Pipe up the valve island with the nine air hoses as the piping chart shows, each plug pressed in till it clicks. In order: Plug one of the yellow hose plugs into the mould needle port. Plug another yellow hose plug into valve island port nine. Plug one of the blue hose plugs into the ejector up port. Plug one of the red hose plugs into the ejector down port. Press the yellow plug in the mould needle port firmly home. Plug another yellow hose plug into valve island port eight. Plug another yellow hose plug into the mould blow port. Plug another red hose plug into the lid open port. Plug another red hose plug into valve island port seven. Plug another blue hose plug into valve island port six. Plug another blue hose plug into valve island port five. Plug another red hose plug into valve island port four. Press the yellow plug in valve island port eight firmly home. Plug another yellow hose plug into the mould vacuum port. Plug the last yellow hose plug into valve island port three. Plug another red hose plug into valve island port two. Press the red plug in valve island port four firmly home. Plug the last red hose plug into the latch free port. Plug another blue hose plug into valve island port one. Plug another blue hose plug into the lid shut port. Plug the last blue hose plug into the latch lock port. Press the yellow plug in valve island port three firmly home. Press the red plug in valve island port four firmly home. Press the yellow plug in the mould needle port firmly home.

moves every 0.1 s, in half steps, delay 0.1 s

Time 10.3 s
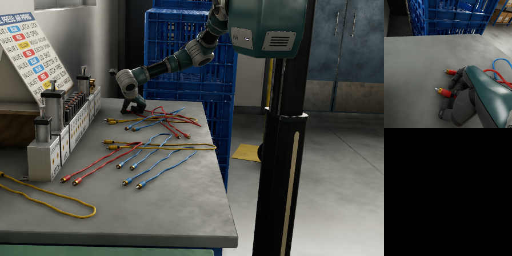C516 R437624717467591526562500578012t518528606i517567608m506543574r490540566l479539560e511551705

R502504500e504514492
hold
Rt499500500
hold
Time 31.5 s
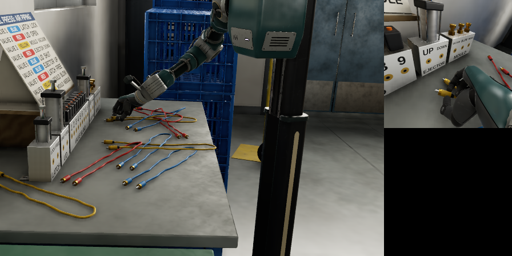C516 R431618670454587482448490585002t518534606i519557608m507544565r490542557l478541552e519546711

R506472500493498514500
hold
R500496498
hold
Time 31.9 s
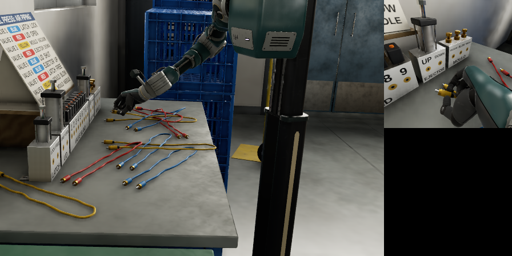C516 R431613670447581477448490585002t518534606i519557608m507545563r490543556l478541551e522542714

hold
hold
hold
R499498526500512498500t500506498i500493497
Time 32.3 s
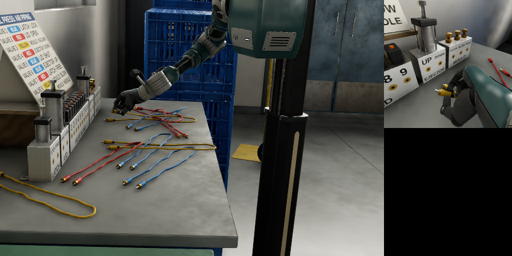C516 R431612670447581477448490585002t518534606i519557608m507545563r490543556l478541551e522542714

R497496554498526496500t501510495i502490494m500500501l501500501e498488506
R494494584498538496500t501513493i502487492l501500500e496484508
R491492602498546496500t501514493m500500499e502492504
R491490616496554494500i501486491e518516495
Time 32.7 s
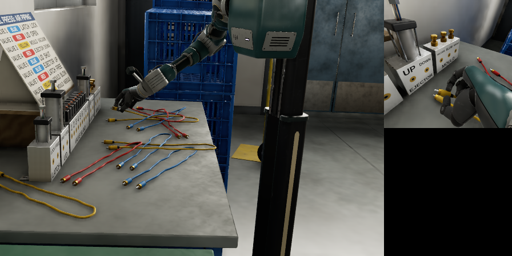C516 R430612683445582486464491593002t518534607i522557608m507545564r490543557l479541551e522541715

R492490622496558494500t502515492i499486491
R492490622496558494500t503518490i500484489
R490490622496556494500t503520488i504481487l500501500e482510491
R488490622494556494500t503522486i505479485e472506491
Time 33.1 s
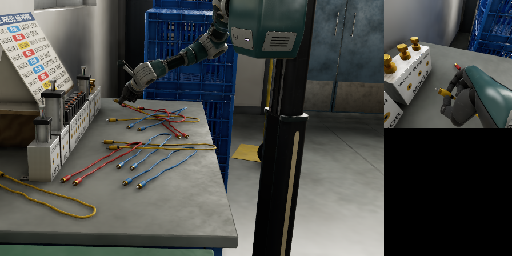C516 R428610708447585505501495600002t518534607i518557608m507545563r490543557l479541551e524544713

R488490622494558496500t503525483i505477482e464506490
R488490620494558498500t504527480i506475479e457510486
R489490610492550496500t504528479i506474478r499501499
R479490557488512491500
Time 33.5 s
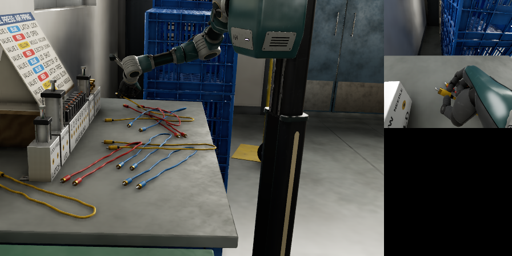C516 R426609733454587521540499592001t518535607i519557609m507545563r490543556l478542551e518545712

R472492499482472489500
R472496455481446487500
R475502443483444487500e501472516
R474518453490458492500t504526481i506475478
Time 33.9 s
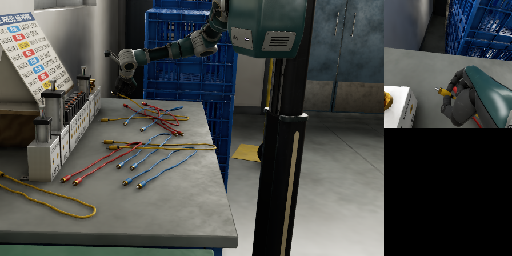C516 R421608732460592502523508597001t518535607i519557609m507545563r489543556l478542551e515543712

R475530473494476496500i506474478
R484526489498490498500i506475478m500501500
Rt503522485i505478482m500501499r500500499l500500499
Rt502518488i504481486
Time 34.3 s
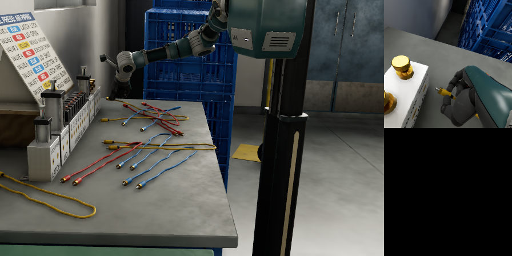C516 R416613727464593493508510599001t518535607i518557609m507545563r489543556l478542551e512542712

Rt501514492i503485490
Rt501513492
hold
R502498498500498500500
